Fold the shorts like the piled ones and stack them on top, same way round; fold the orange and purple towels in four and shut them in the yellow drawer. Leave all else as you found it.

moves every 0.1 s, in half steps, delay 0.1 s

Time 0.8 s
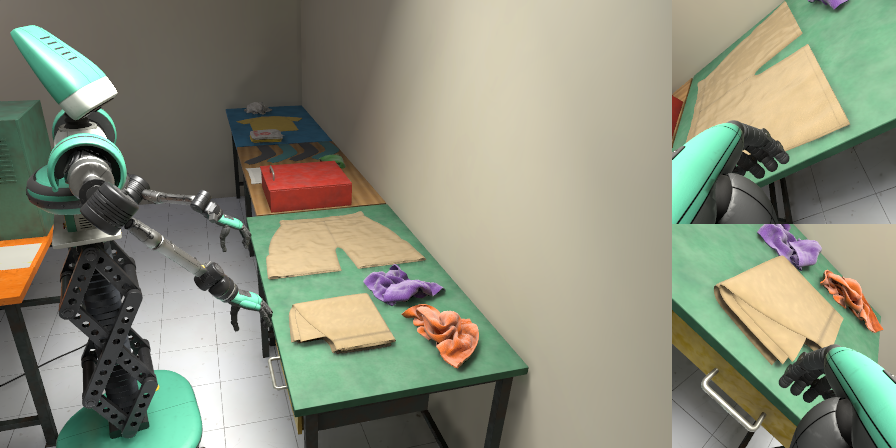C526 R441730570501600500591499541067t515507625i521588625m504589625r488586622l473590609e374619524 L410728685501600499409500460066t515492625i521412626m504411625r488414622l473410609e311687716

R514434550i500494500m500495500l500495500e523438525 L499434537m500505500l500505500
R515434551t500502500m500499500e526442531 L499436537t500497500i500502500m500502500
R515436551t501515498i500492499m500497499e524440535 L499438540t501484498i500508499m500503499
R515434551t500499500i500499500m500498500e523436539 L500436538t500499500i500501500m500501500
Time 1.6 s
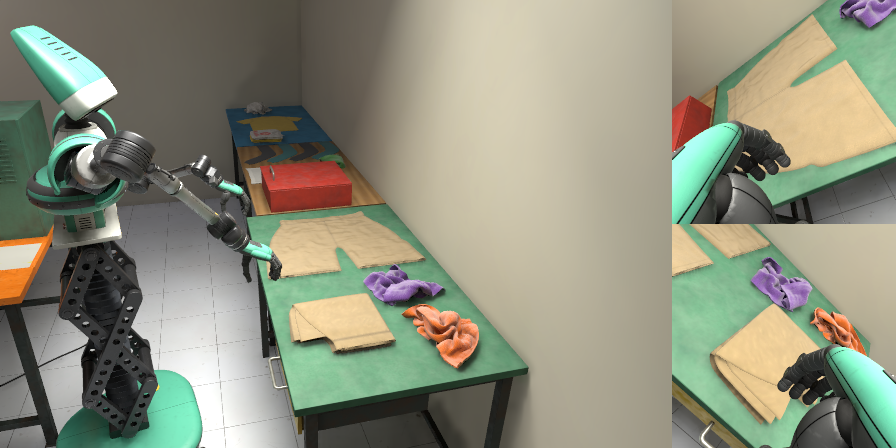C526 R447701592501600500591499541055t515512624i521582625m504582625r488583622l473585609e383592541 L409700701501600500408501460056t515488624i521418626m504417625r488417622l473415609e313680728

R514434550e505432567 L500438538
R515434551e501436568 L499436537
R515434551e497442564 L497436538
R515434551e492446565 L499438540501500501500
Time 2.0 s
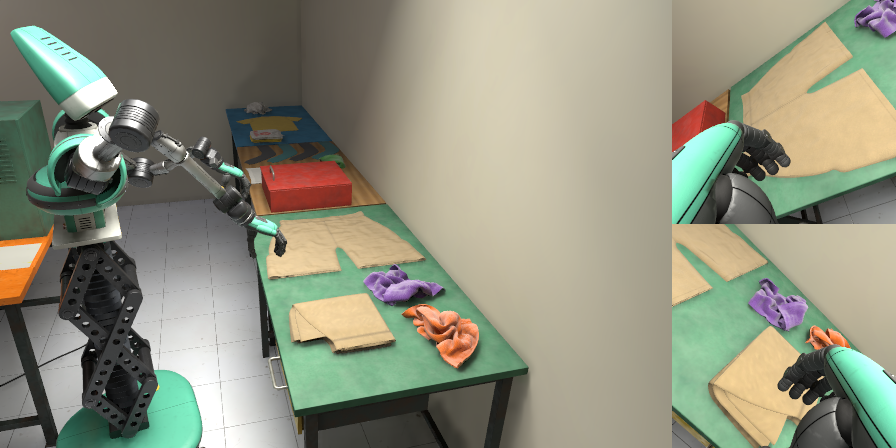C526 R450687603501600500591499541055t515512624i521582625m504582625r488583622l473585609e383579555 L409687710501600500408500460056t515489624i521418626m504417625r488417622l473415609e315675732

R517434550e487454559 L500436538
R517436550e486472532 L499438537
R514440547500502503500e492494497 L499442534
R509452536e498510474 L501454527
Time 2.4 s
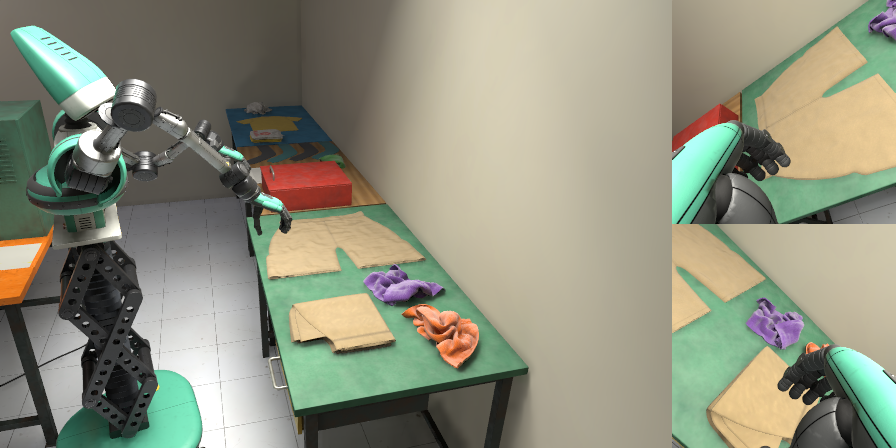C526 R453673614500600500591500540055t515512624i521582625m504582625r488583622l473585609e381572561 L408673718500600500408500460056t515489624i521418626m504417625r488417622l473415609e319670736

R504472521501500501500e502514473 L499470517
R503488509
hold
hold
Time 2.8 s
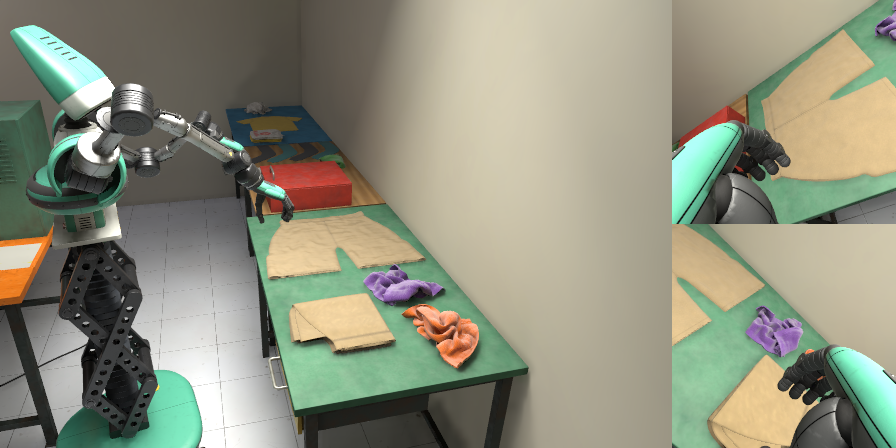C526 R454670617500600500591500540055t515512624i521582625m504582625r488583622l473585609e381574558 L408670720500600500408500460056t515489624i521418626m504417625r488417622l473415609e320668737

hold
hold
R500506500e502516487 L500506500e503510497
R500516500e504534477 L500516500e503522494
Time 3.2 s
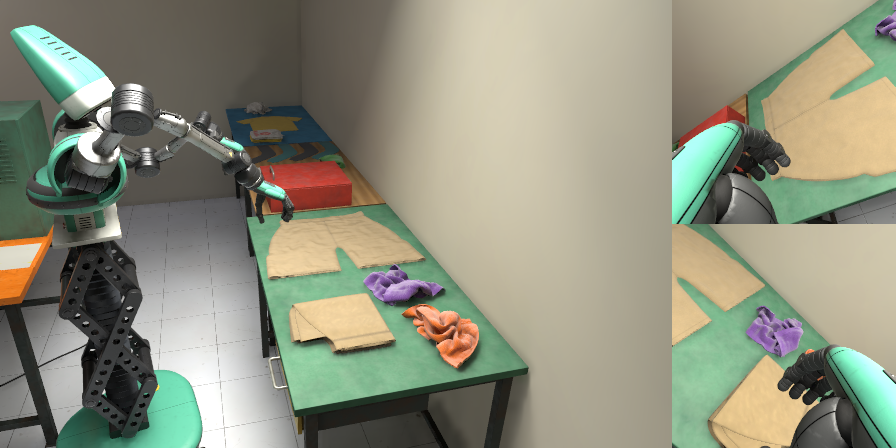C526 R454671617500600500591500540055t515512624i521582625m504582625r488583622l473585609e381575557 L408671720500600500408500460056t515489624i521418626m504417625r488417622l473415609e320669737

R499526499e505546476 L500526500e504534496
R500532500e504552477 L501530499e506538497
R500540500e505560479 L500538500e506546497
R500548500e508564482 L500546500e504552496
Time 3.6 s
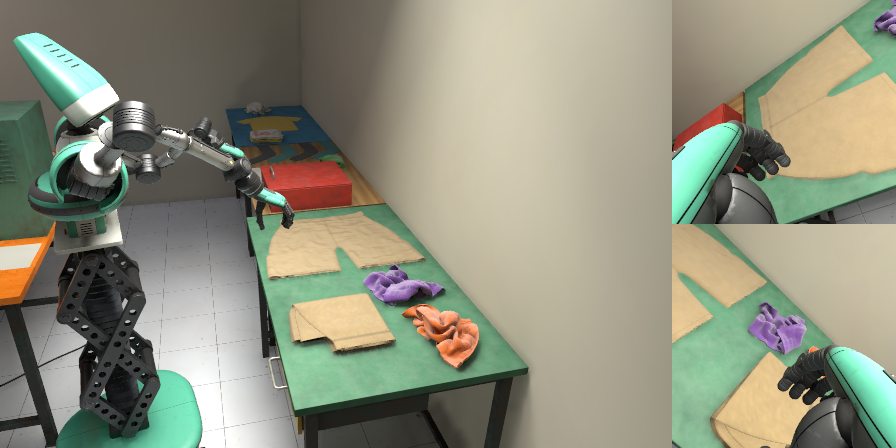C526 R454678617500600500591500540055t515512624i521582625m504582625r488583622l473585609e383586553 L409677720500600500408500460056t515489624i521418626m504417625r488417622l473415609e320677736

R500554500e510564485 L500554500e502554496
R501546501e507558488 L500548500e503550497
R500544500e506554489 L500544500e504548499
R499538501e503550489 L500538500e506544500
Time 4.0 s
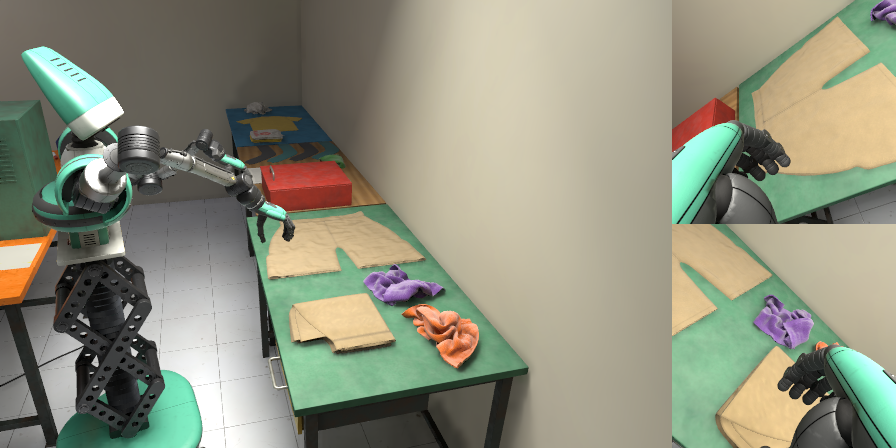C526 R454689617500600500592500540055t515512624i521582625m504582625r488583622l473585609e384599550 L409688720500600500408500460056t515489624i521418626m504417625r488417622l473415609e320688735

R499538501499500501500e505550490 L500540500499500501500e506544500
R500538500e503548492 L500538500e507544502
R500542500e503550492 L500542500e507548502
R500544500e503554489 L500542500e506550500
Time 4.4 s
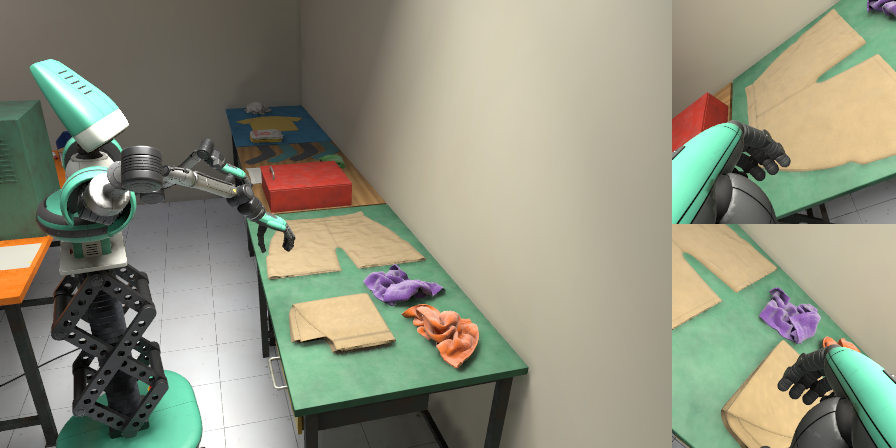C526 R454697617499600500592501540055t515512624i521582625m504582625r488583622l473585609e385610548 L409697720499600500408499460056t515489624i521418626m504417625r488417622l473415609e322698735

R500542500e503554489 L500540500e506548500
R500542500e505552490 L500542500e506548500
R500540500e503550492 L500542500e507548502
R500542500e505554490 L500544500e507550502
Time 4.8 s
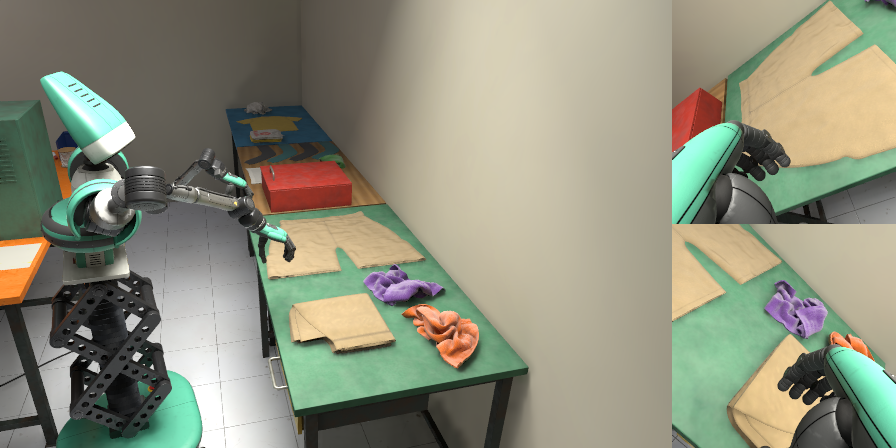C526 R454707617499600500592501540055t515512624i521582625m504582625r488583622l473585609e386622546 L409707720499600500408499460056t515489624i521418626m504417625r488417622l473415609e323709735

R500540500e503554489 L500540500e508548503
R500542500e505554490 L500540500e508548503
R500544500e505554490 L500542500e507550502
R500544500e505556490 L500544500e508550500
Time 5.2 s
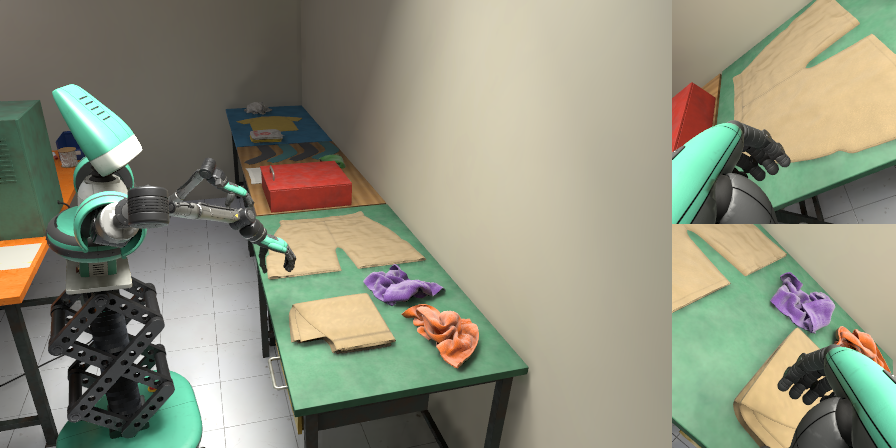C526 R454716617500600500592501540055t515512624i521582625m504582625r488583622l473585609e387633544 L409716720500600500408499460056t515489624i521418626m504417625r488417622l473415609e324720736

R500542500e505556490 L500542500e510550502
R500540500e503556489 L500542500e511550503
R499542501e503560489 L500542500e511552503
R500542500e505562487 L499540499e513552502
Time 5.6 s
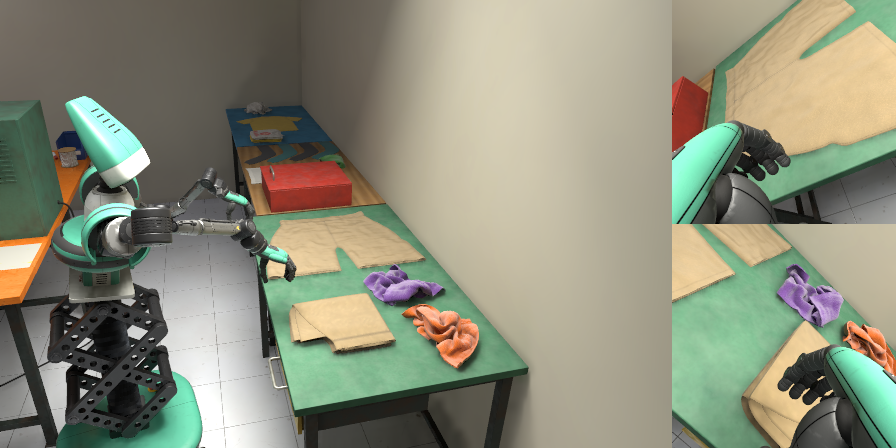C526 R454725617500600500592501540055t515512624i521582625m504582625r488583622l473585609e388646541 L409725720500600500408499460056t515489624i521418626m504417625r488417622l473415609e326731737

R499542499e505564487 L500540500e513552502
R499540499e503564486 L500540500e513552502
R500540500e503566486 L497540500e514552500
R499536501e503568486 L499536499e518552502
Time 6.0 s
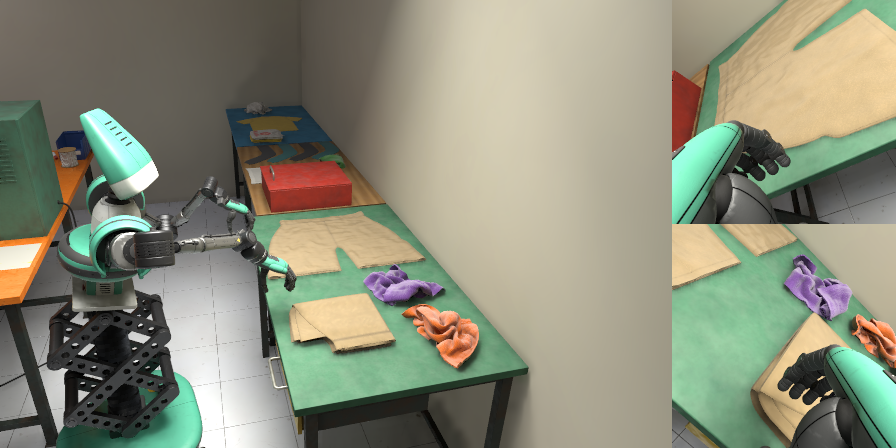C526 R454734617500600500592500540055t515512624i521582625m504582625r488583622l473585609e389660538 L409734720499600500408499460056t515489624i521418626m504417625r488417622l473415609e329742737

R497528500e499570484 L500528500e525548504
R499518499e499558487 L500518500e521538502
R500508500e499538490 L499508499501500499500e513522499
R500500500501500499500 L499500499
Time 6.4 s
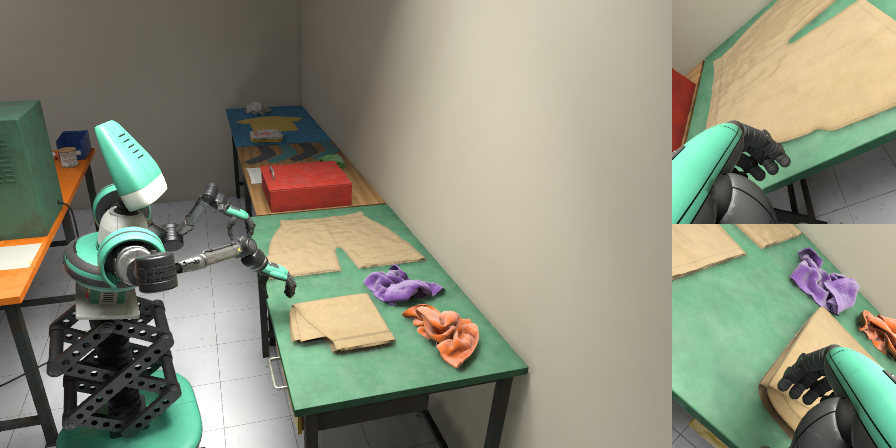C526 R454738617500600500592500540055t515512624i521582625m504582625r488583622l473585609e389672535 L409738720500600500408500460056t515489624i521418626m504417625r488417622l473415609e333750737

R497500500
hold
hold
hold
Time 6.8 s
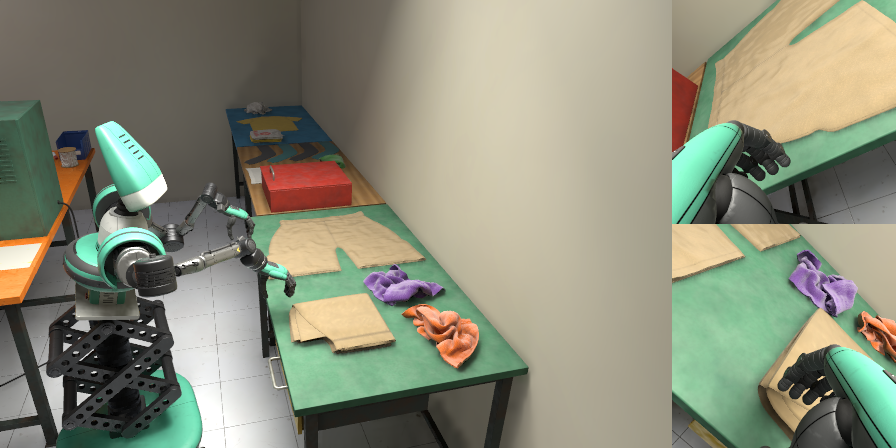C526 R454738617500600500592500540055t515512624i521582625m504582625r488583622l473585609e388673535 L408738720500600500408500460056t515489624i521418626m504417625r488417622l473415609e333750737

R517498506t500501500i500499500r500498500l500498500 L514500506500502500500t500499500r500502500l500502500
R536494515500504500500t500506500i500497500m500498500 L531498512500504500500t500493500i500503500m500502500
R554492523499506501500t500501500i500499500r500498500 L548496518499506501500t500498500i500502500
R566490529500508500500t500505500i500497500 L557498523499506501500t500493500i500503500m500502500
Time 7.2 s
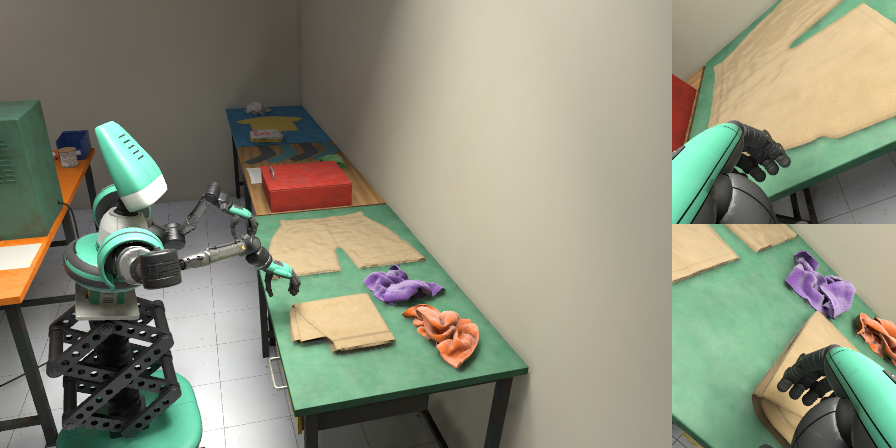C526 R463736621499600500593501537051t515515624i521580625m504581625r488581622l473583609e393667541 L416737723499600500407499463051t515485624i521420626m504419625r488419622l473417609e337748737

R568488532500508500500t500498500i500501500 L560496526500508500500t500502500i500500499
R568486532500508500500 L559494524501508499500i500500499
R570484531501508499500i500501500 L560492523500508497500i500499500
R570486531501508499500 L560494523499508499500
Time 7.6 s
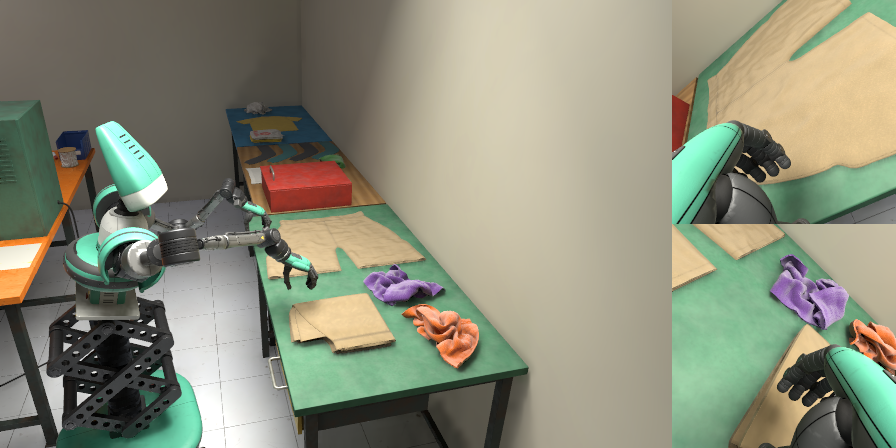C526 R476734627499600500595501532052t515514624i521580625m504580625r488581622l473583609e402661555 L427736727499600500405500468051t515486624i521420625m504420625r488419622l473417609e343744737

R570488531500508497500 L560494523499508499500
R568486532499508499500 L561494525500506500500
R568486532499506499500e540524548 L561494525501506499500
R566486529501506499500e541538541 L557494523500508497500
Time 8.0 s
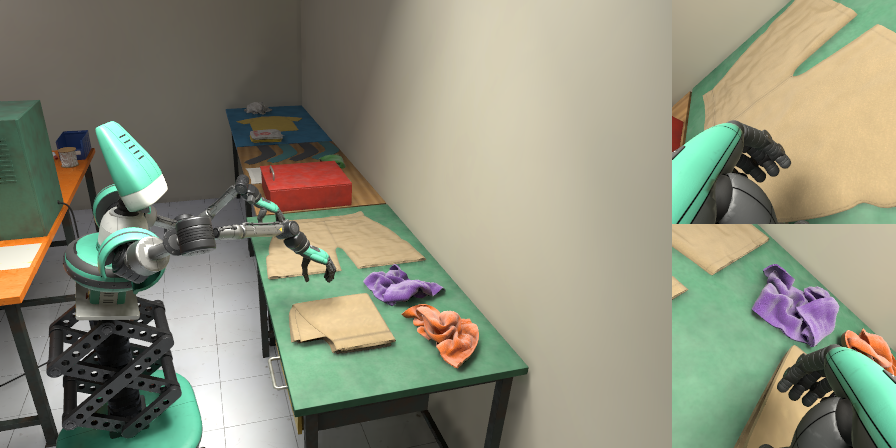C526 R491730634499600499596501528052t515513624i521580625m504580625r488581622l473583609e410662568 L441735733499600500404499473052t515487624i521420625m504420625r488419622l473417609e351737736

R552492520501506499500e532536531 L546494517
R536494515501504499500e522530521 L532498511500504500500
R518494508 L515498508
hold
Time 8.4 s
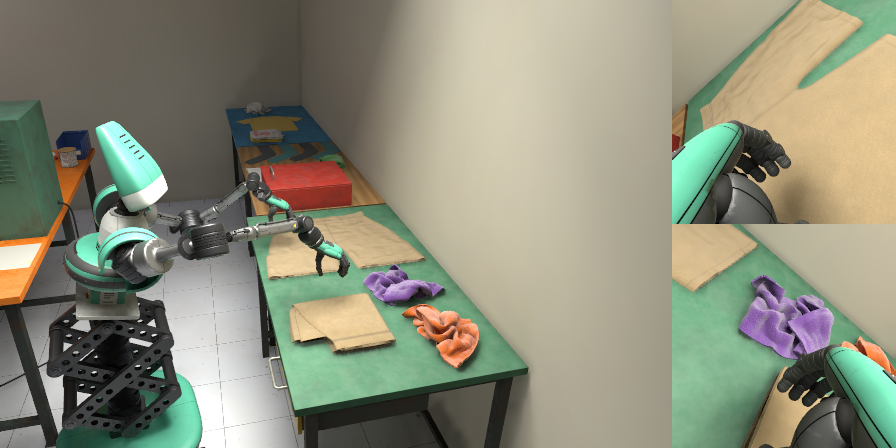C526 R499729637499600500597501524052t515513624i521580625m504580625r488581622l473583609e415668573 L448734735499600500403499476052t515487624i521420625m504420625r488419622l473417609e355733736

L500498500500500497500
hold
hold
hold
R500500500 B502501500
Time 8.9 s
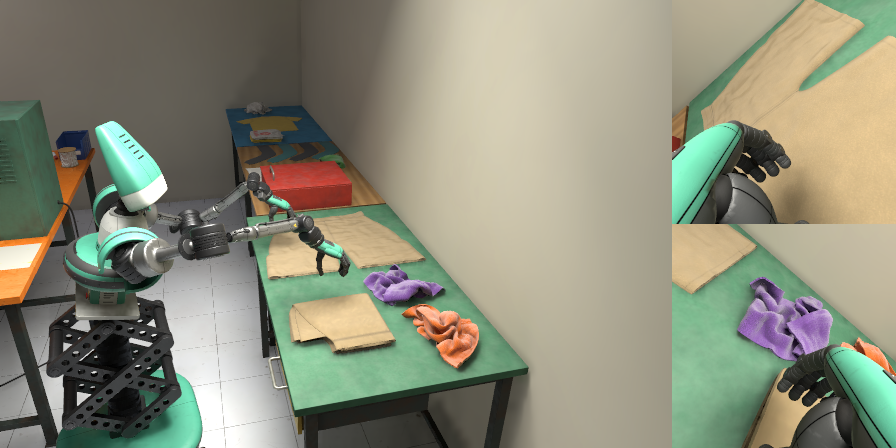C526 R499729637500600500597500525052t515513624i521580625m504580625r488581622l473583609e415668572 L448734735500600500403500476052t515487624i521420625m504420625r488419622l473417609e355733736

B506502500
B510504500
B514506500
B518508499
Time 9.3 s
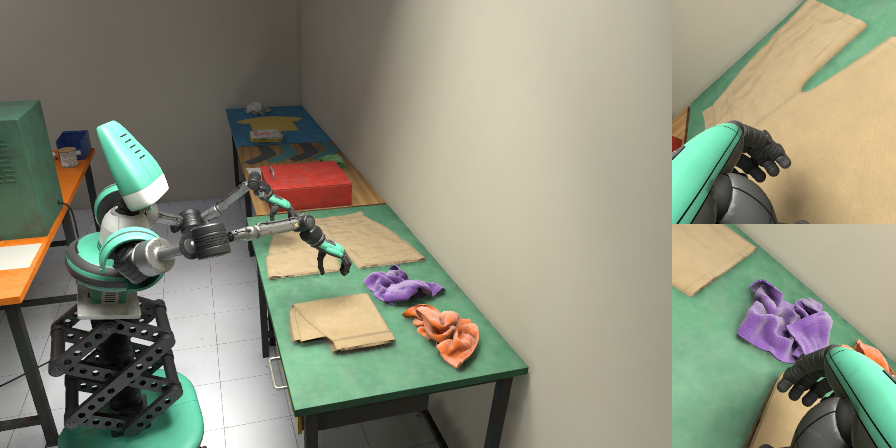C526 R501729639500600500597500525052t515513624i521580625m504580625r488581622l473583609e418668575 L450734737500600500403500476052t515487624i521420625m504420625r488419622l473417609e358733739

B522509499
B525511499
B528512500
B531513499
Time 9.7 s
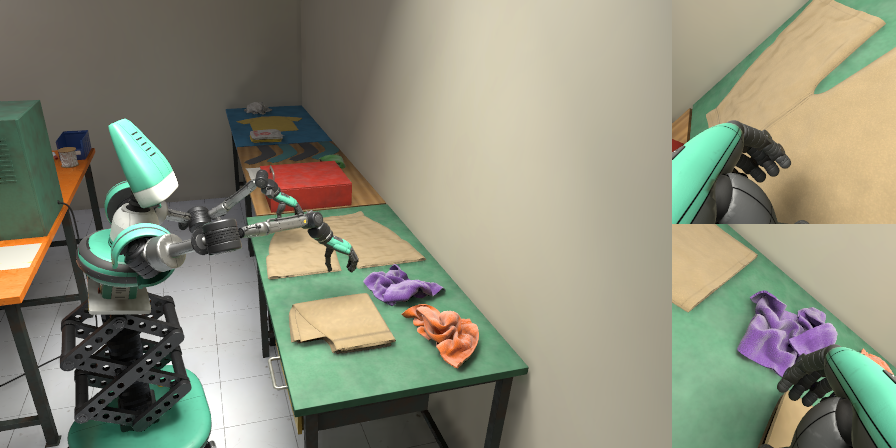C526 R509729647500600500597500524052t515513624i521580625m504580625r488581622l473583609e425668584 L458734745500600500403500476052t515487624i521420625m504420625r488419622l473417609e366733747

B533513499
L500500500 B534514499
B535515500
B536515499
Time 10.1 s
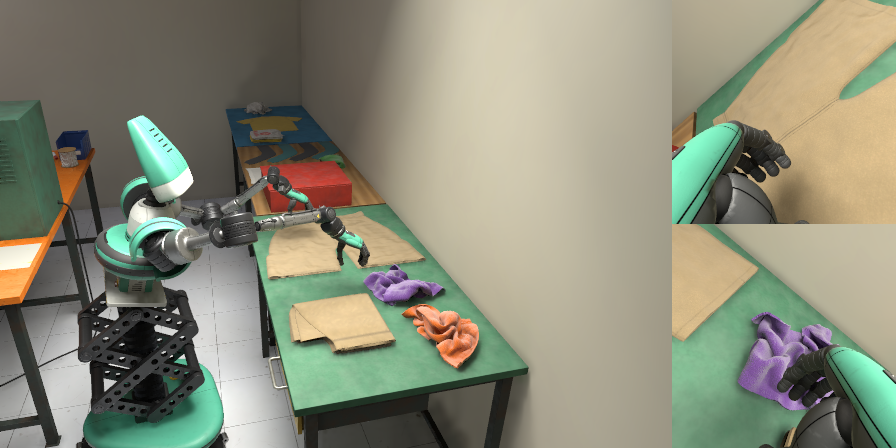C526 R519729658500600500597500524052t515513624i521580625m504580625r488581622l473583609e436668595 L469734756500600500403500477052t515487624i521420625m504420625r488419622l473417609e377733758

B537515499
B537515499
B535515499
B534514499
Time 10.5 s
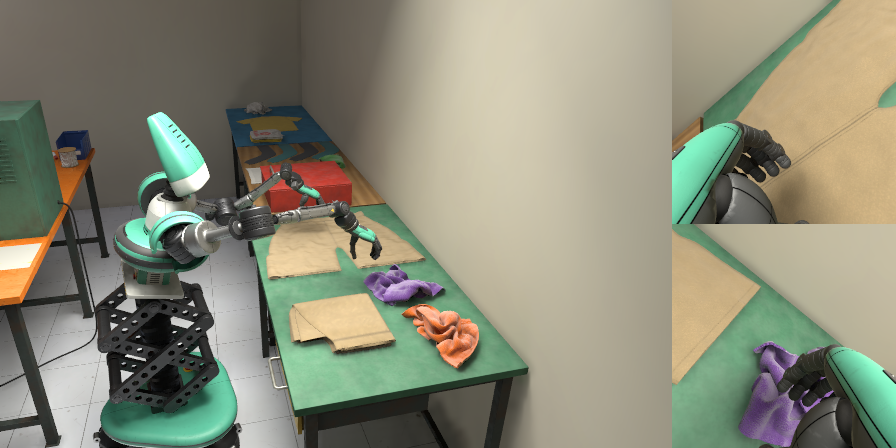C526 R531729669500600500597500524052t515513624i521580625m504580625r488581622l473583609e448668607 L481734768500600500403500477052t515487624i521420625m504420625r488419622l473417609e389733770

B532514500
B530513500
B527511499
B524510499
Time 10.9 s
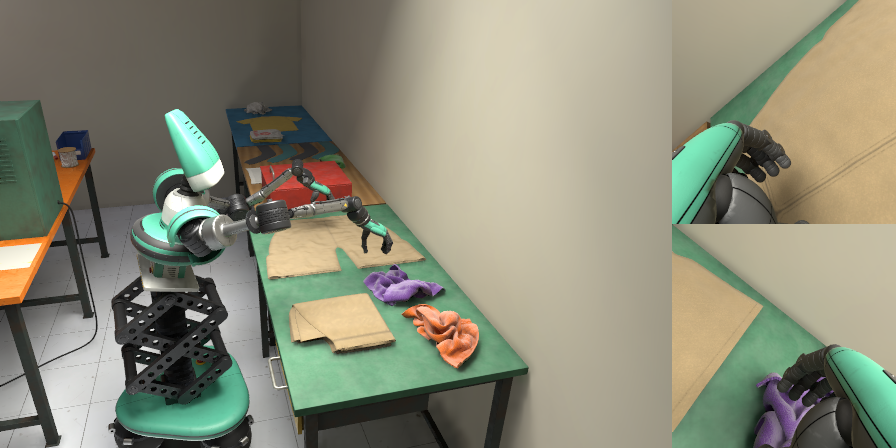C526 R541729680500600500597500524052t515513624i521580625m504580625r488581622l473583609e457668617 L491734779500600499403500477052t515487624i521420625m504420625r488419622l473417609e399733780

R497498497500502500500 B521509499
B517507500
B513505500
B509504500
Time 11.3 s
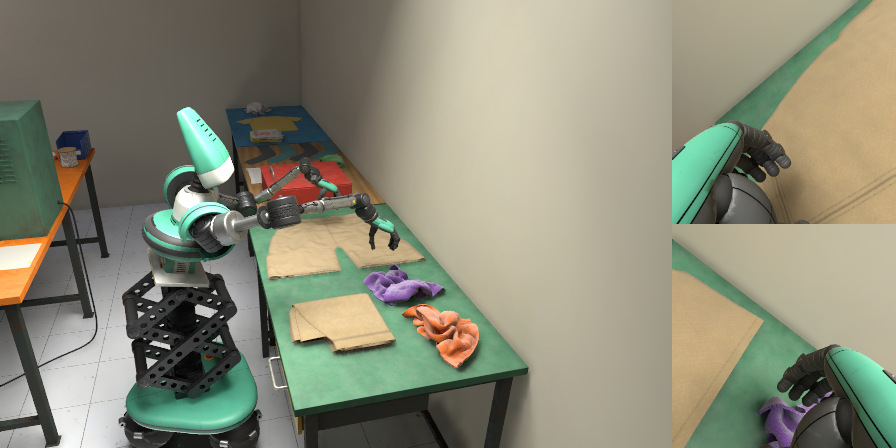C526 R548729686499600500597501523052t515513624i521580625m504580625r488581622l473583609e463668623 L498734785500600499403500477052t515487624i521420625m504420625r488419622l473417609e405733786

B505502500
R499498499
hold
B501501499
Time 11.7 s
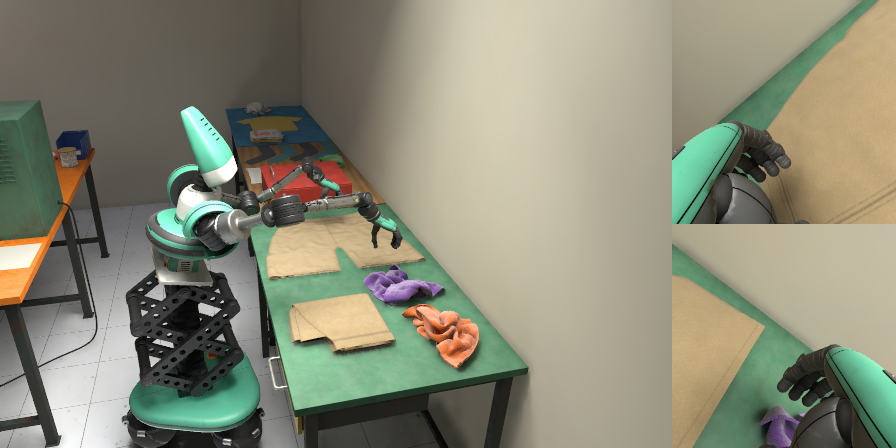C526 R549729688499600500597501523052t515513624i521580625m504580625r488581622l473583609e464668624 L499734786500600499403500477052t515487624i521420625m504420625r488419622l473417609e406733787

R500500500 B503501499
B504502500
B505502501
B505502500
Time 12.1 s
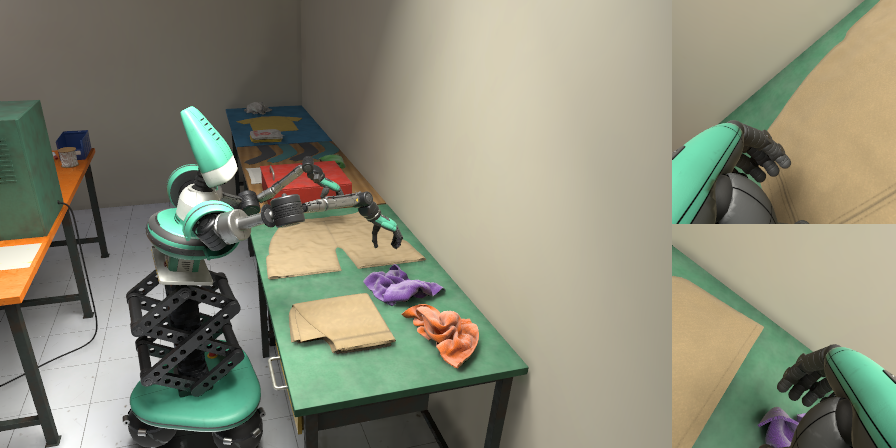C526 R550729688499600500597501523052t515513624i521580625m504580625r488581622l473583609e465668625 L500734787500600500403500477052t515487624i521420625m504420625r488419622l473417609e407733788

B506502500
B506503500
B507503500
B508503499
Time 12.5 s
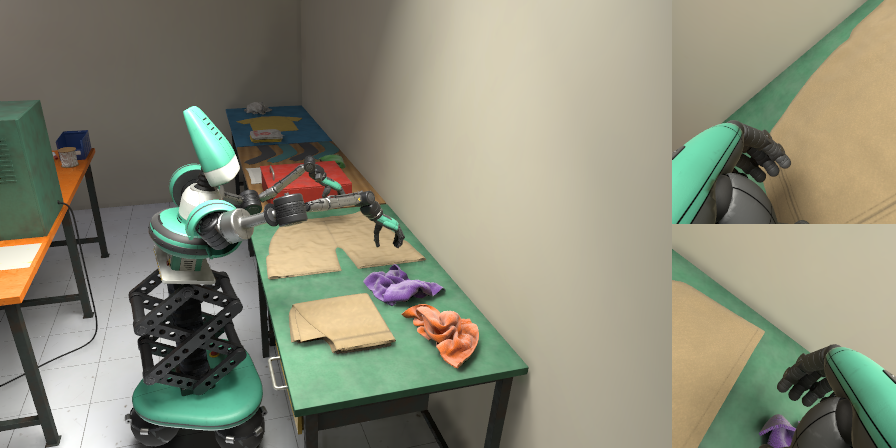C526 R552729690500600500597500523052t515513624i521580625m504580625r488581622l473583609e467668627 L502734789500600500403500477052t515487624i521420625m504420625r488419622l473417609e409733791

B508503499
B509504500
B509504500
B510504500
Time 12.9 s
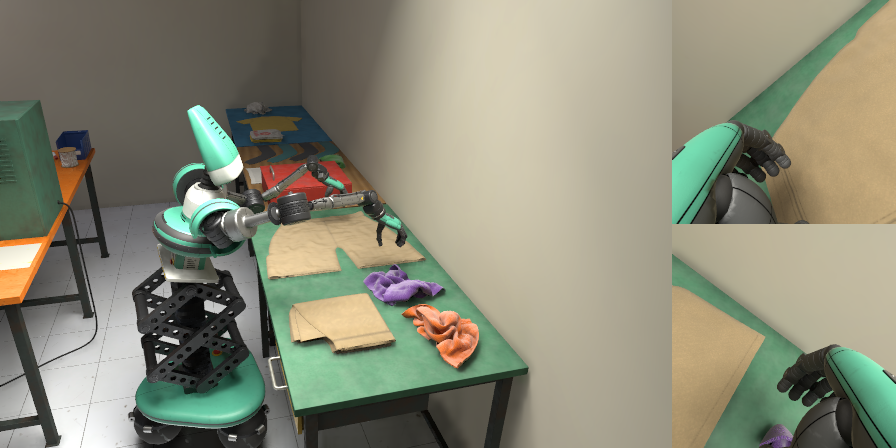C526 R555729693500600500597500523052t515513624i521580625m504580625r488581622l473583609e470668630 L505734792500600500403500477052t515487624i521420625m504420625r488419622l473417609e412733793

B509504500
B510504500
B510504500
B510504500
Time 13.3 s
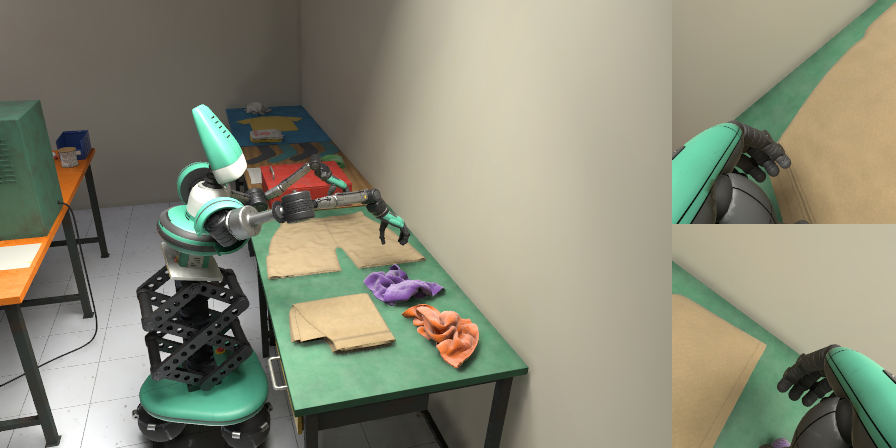C526 R558729696500600500597500522052t515513624i521580625m504580625r488581622l473583609e473668633 L509734795500600500403500477052t515487624i521420625m504420625r488419622l473417609e415733797

B510504499
B510504499
B510504500
B509504500
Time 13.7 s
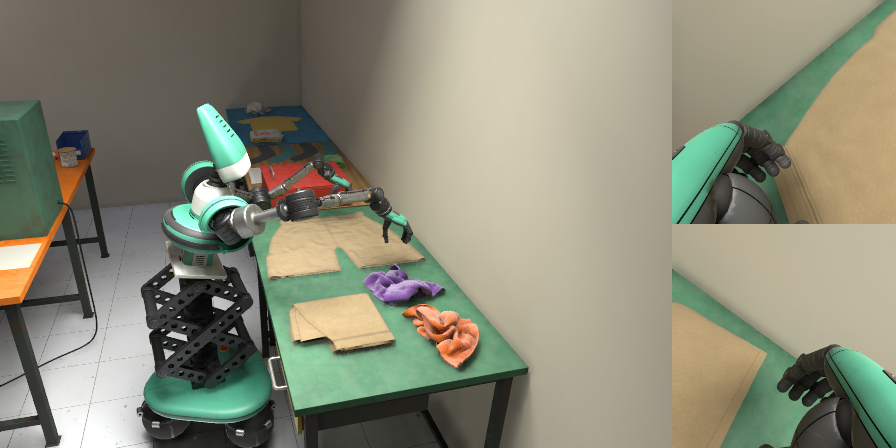C526 R561729699500600500597500522052t515513624i521580625m504580625r488581622l473583609e476668636 L512734798500600500403500478052t515487624i521420625m504420625r488419622l473417609e419733800

B509504500
B509504500
B508504500
B507503500
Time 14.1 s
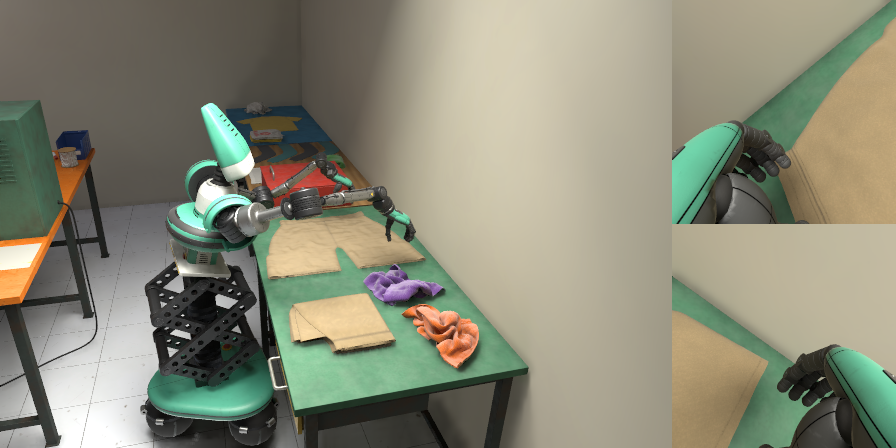C526 R564729702500600500597500522052t515513624i521580625m504580625r488581622l473583609e479668639 L514734801500600500403500478052t515487624i521420625m504420625r488419622l473417609e421733803

B507503500
B507503500
B506502499
B505502500
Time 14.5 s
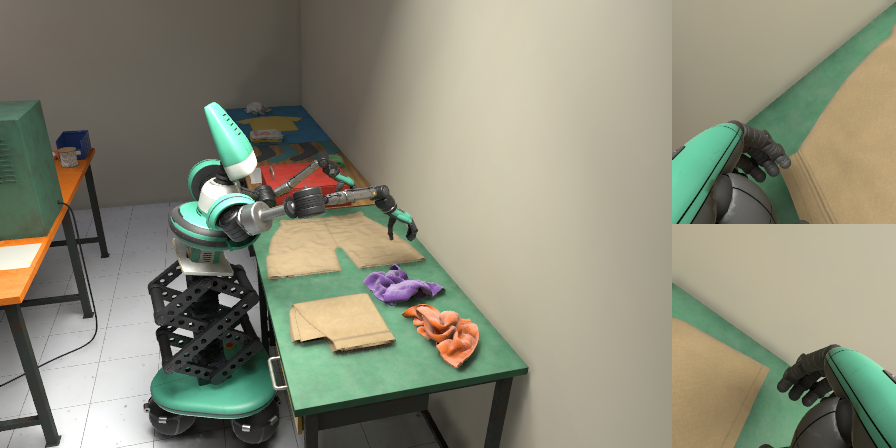C526 R566729704500600500597500522052t515513624i521580625m504580625r488581622l473583609e481668641 L517734803500600500403500478052t515487624i521420625m504420625r488419622l473417609e424733805

B504502500
B503501500
B502501500
hold
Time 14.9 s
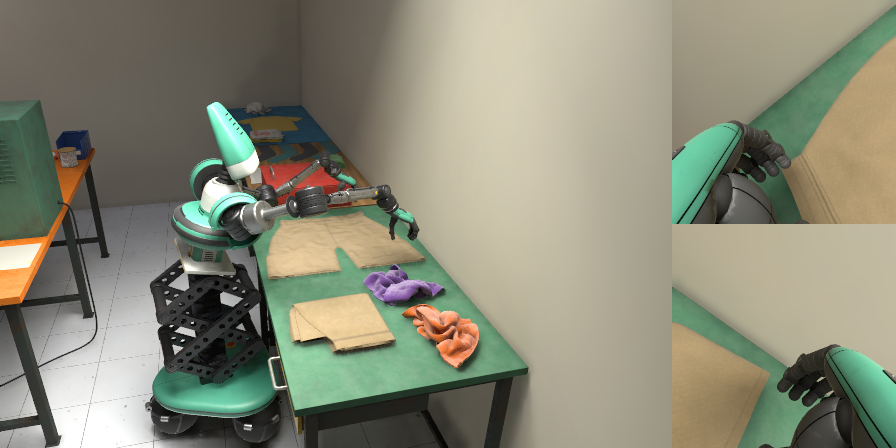C526 R567729706500600500597500522052t515513624i521580625m504580625r488581622l473583609e482668642 L518734805500600499403500478052t515487624i521420625m504420625r488419622l473417609e425733806

hold
hold
hold
hold
hold
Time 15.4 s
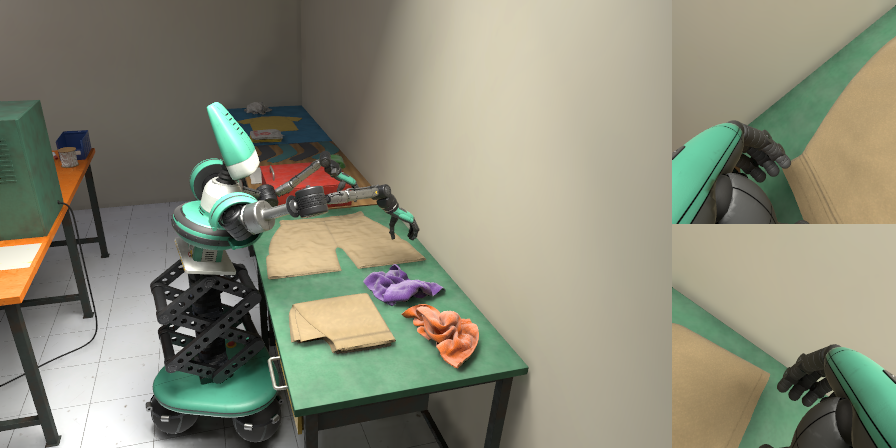C526 R568729706500600500597500522052t515513624i521580625m504580625r488581622l473583609e482668643 L518734805500600500403500478052t515487624i521420625m504420625r488419622l473417609e425733806

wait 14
R507508504 L506506503
R515518508 L512514507
R524528513 L518520510
R529532516 L521524513
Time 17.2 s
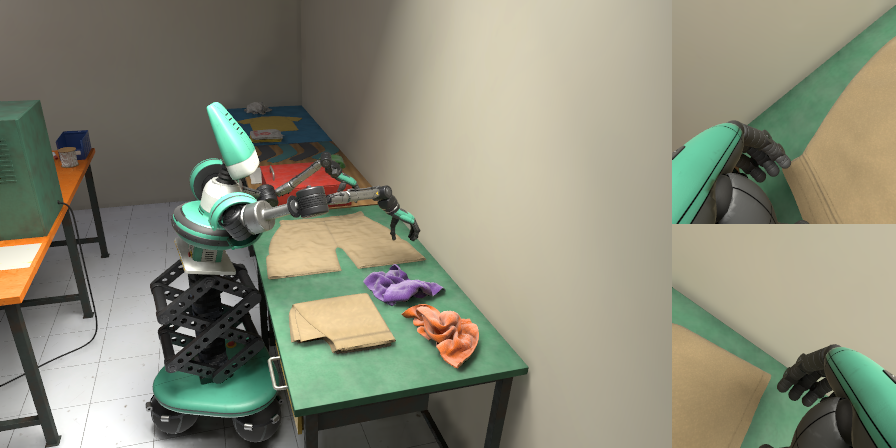C526 R570732707499600500597501522052t515513624i521580625m504580625r488581622l473583609e484670646 L520736806500600500403500478052t515487624i521420625m504420625r488419622l473417609e425733806

R529534516 L522526515
R529534516 L524524513
R531534518501498499500 L524524513501498499500
R531534518e519544532 L522526515
